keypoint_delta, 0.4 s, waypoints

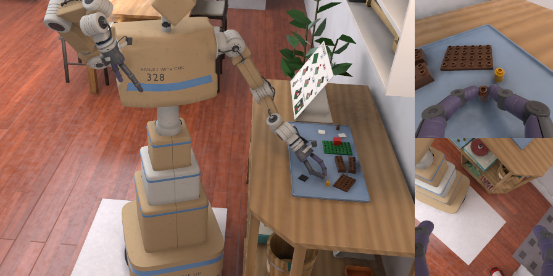R -249 772 1446, 39 92 8, 58 -18 -79, 126, tips 0 -74 146, 0 74 147. L 512 1246 1563, 66 57 -48, -59 -1 -81, 9, tips 0 13 145, 0 -13 146. Base. Camera 2058, 1 57 82, 100 -2 0

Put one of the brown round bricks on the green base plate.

R500500501 L586475629506500507495500492t500482491i500526486 B500500500
